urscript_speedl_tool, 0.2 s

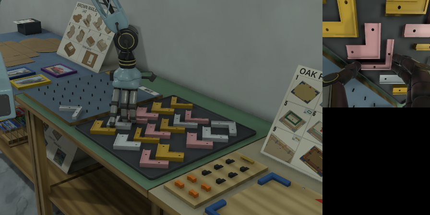R -117 666 1487, 0 100 -2, -14 -2 -99, 83, tips 0 -55 176, 30 51 178, 0 52 178, -30 123 158. Base. Camera 693, 0 40 92, 100 -1 0

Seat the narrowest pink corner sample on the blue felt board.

speedl(in_tool([0.000, -0.001, 0.002, 0.00, 0.00, 0.00]), a=5)
rq_move(145)
set_thumb([0.000, 0.028, -0.001])
set_index([0.000, -0.015, 0.000])
set_middle([0.000, -0.015, 0.000])
set_ring([0.000, -0.018, 0.013])
set_base([0.000, 0.000, 0.00])
